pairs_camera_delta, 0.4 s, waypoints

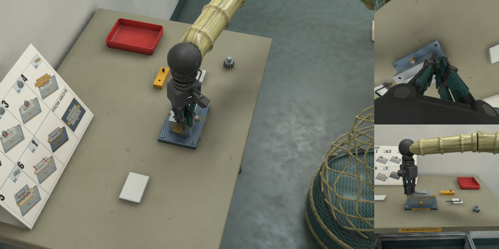R -10 -15 1371, -1 65 76, -86 38 -34, 8. Camera 1132, 0 -65 -76

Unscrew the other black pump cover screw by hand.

position x=+2 y=+0 z=+0 rotation rx=+0.4 ry=-2.3 rz=-3.8 grip=-8
